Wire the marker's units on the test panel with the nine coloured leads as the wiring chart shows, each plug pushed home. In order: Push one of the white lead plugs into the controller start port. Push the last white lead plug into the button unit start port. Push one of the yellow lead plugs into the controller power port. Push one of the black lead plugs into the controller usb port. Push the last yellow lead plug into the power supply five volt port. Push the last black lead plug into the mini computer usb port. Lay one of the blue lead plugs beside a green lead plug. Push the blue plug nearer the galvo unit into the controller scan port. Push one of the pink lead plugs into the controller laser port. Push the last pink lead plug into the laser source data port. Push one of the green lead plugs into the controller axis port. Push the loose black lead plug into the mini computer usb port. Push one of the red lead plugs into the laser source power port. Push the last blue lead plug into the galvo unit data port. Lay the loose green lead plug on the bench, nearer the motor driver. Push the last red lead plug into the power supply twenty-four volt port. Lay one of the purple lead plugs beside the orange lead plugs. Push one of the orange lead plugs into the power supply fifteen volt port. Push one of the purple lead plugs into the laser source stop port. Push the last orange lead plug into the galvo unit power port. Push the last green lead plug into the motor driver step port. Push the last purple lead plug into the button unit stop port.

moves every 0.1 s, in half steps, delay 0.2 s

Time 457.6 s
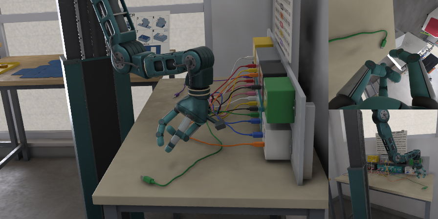C519 R494619509437574478430433475037t500530606i522513653m478513652e471567562

R485502469499564498500
R482504468499564498500
R480504469498564496500
R481502471498564496500
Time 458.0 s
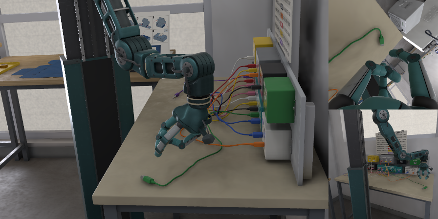C519 R490620503434575509426434509037t500530606i522513653m478513652e474561550

R482502473499562498500
R484502477497552499500
R488502483497538499500
R492502491499522498500
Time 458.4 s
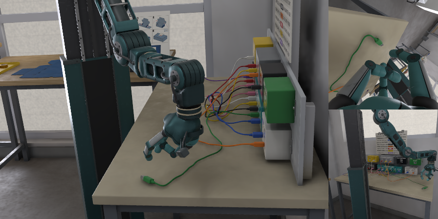C519 R487621498446576537437435542037t500530606i522513653m478513652e473556540

R496500495500512500500
hold
hold
hold
